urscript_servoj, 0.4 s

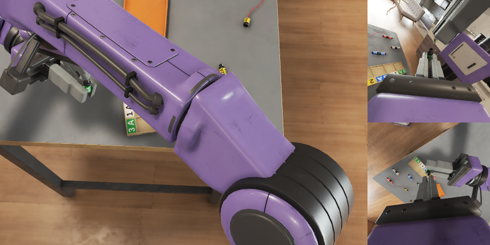R joints 147 7 48 75 -2 -100 100, 519 -47 222, 8 -1 -100, 43 90 3, 4. L joints 97 7 67 40 61 -132 153, 513 -35 158, -71 -69 -11, -67 62 41, 11. Torso joints 576. Camera 200 -170 769, 36 -4 -93, -11 -99 0
servoj([2.5630, 0.1308, 0.8378, 1.3095, -0.0271, -1.7524, 1.7447]) # right
rq_move(244) # right
servoj([1.6993, 0.1153, 1.1759, 0.6951, 1.0645, -2.3041, 2.6695]) # left
rq_move(226) # left
set_torso([0.576])

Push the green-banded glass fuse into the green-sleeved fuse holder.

servoj([2.5426, 0.1284, 0.8363, 1.2928, -0.0076, -1.7695, 1.7394]) # right
rq_move(243) # right
servoj([1.6983, 0.1142, 1.1763, 0.6928, 1.0653, -2.3056, 2.6708]) # left
rq_move(255) # left
